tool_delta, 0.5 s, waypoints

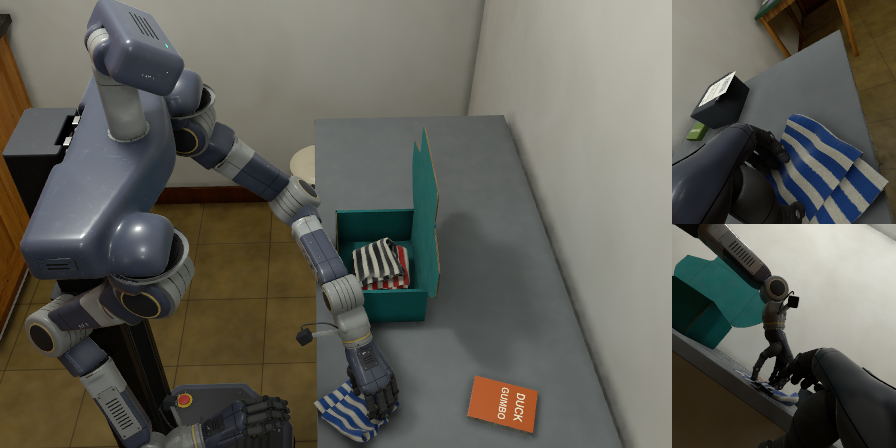R -136 1230 721, 81 53 24, 51 -85 15, 77, tips 14 1 124, 21 93 125, 4 93 125, -13 94 122, -27 92 108. L 53 1226 758, 1 100 -4, -48 4 88, 47, tips 15 -16 124, 21 -78 125, 4 -78 125, -13 -78 122, -28 -80 109. Base. Camera 2044, 0 69 72, 100 0 0

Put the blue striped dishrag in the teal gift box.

R500500500500500500499t500500500i500500500m500500500r500500500l499502499 L500508501500501527501t500502500i499501501m500500500r500500500l500500500 B500500500
